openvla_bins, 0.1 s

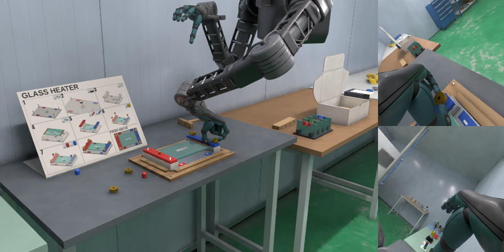R -8 -351 1376, -32 87 -38, -31 -48 -82, 96, tips 15 -12 123, 21 106 124, 4 106 125, -13 107 122. L 96 62 1402, 2 95 31, -89 15 -43, 14, tips 18 -27 106, 18 -67 108, 6 -45 63, -11 -43 55. Base. Camera 546, 0 -95 -31

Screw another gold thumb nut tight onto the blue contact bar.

128 128 128 128 128 128 255 128 128 128 128 128 128 128 128 128 128 128 128 127 128 127 128 87 114 36 128 128 128 128 128 128 128 128 129 128 128 129 128 128 128
